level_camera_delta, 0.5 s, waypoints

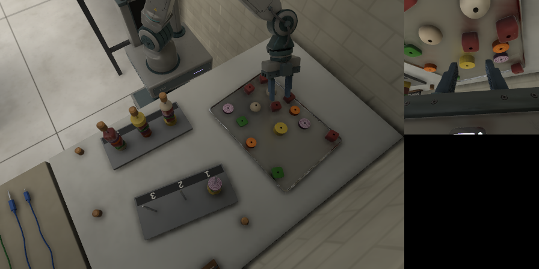R 257 633 421, 14 80 -58, 97 0 24, 45. Base. Camera 712, -1 92 40, 100 1 0

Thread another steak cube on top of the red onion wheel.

R503552490500500500500 B500500500
